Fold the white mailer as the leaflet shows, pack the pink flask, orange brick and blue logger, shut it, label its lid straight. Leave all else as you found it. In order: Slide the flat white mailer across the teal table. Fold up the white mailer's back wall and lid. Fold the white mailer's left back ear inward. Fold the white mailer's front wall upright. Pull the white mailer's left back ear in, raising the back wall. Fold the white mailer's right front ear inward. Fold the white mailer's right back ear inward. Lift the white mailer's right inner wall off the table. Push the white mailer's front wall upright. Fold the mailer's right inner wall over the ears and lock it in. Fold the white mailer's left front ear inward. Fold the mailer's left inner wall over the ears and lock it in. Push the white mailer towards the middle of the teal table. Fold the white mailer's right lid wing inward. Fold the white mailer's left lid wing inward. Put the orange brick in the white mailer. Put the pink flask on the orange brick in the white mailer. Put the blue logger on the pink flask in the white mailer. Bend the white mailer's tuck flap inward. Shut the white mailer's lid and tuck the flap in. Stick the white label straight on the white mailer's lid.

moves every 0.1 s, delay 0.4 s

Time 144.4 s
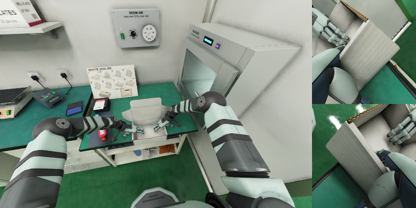C545 R515672352519598505404520481081t513469589i518610590m502612590r490611588e549566316 L458673341500600502402500481081t513531589i518390590m503389590r489389588e415574293

R499498497 L498497499498499504500e502495501
R499495497m501492504 L501492501498500507500
R499493496501501497500 L504488503498501511500
R498492496501501498500m501501499 L507486503497502514500
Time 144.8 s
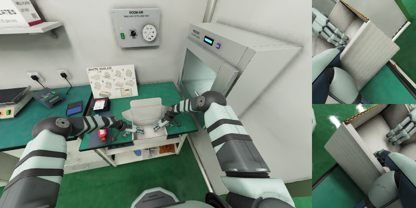C546 R515671351520598504404520481081t513469589i518610590m503610592r490611588e549565316 L458673340499600501402499481081t513531589i518390590m503389590r489389588e416573292

R499493497500501499500m500507496 L506489502497502513500
R500496498m499508495 L504494501
L501498500500500502500
Rm500503498
